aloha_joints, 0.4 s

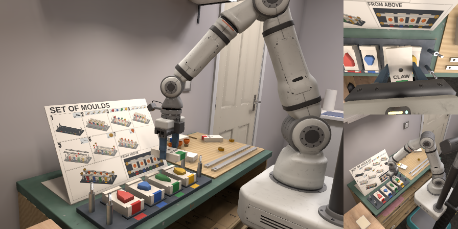R joints -33 17 124 -1 39 26, 410 224 1000, 0 -1 -100, 13 -99 1, 58. Torso joints 545. Base. Camera -123 848 1286, 64 -75 -18, -75 -66 6
[-0.571, 0.298, 2.160, -0.009, 0.689, 0.447, 0.53, 0.545, 0.000, 0.000, 0.000]

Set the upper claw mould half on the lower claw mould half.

[-0.659, 0.398, 2.162, -0.003, 0.581, 0.636, 0.47, 0.545, 0.000, 0.000, 0.000]
